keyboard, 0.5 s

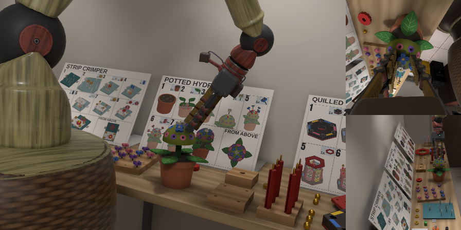R 75 226 1059, -48 85 23, -21 14 -97, 29. Base. Camera 412, 2 19 98, 100 -8 0

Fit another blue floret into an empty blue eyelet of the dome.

> a3 r31 w13 k2 e1 l3 z4
